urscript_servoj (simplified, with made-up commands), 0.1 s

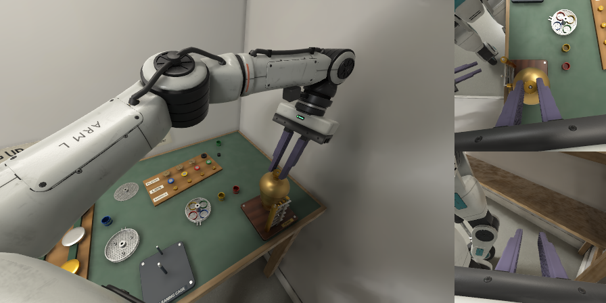R joints -12 59 -43 95 -44 41 -124, 243 -161 702, 13 88 -46, 99 -14 0, 30. L joints 105 -8 -104 44 118 -108 19, 482 10 1042, -28 18 -94, 52 86 0, 24. Torso joints 381. Base. Camera 149 30 1361, 72 28 -64, 36 -93 0
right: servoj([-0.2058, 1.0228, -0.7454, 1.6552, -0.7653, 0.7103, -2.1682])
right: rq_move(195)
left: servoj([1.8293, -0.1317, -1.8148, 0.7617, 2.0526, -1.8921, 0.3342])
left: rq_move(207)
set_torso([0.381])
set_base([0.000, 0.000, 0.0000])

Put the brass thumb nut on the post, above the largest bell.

right: servoj([-0.2039, 1.0235, -0.7463, 1.6559, -0.7660, 0.7103, -2.1652])
left: servoj([1.8354, -0.1534, -1.8119, 0.8141, 1.9655, -1.8909, 0.0481])
left: rq_move(255)
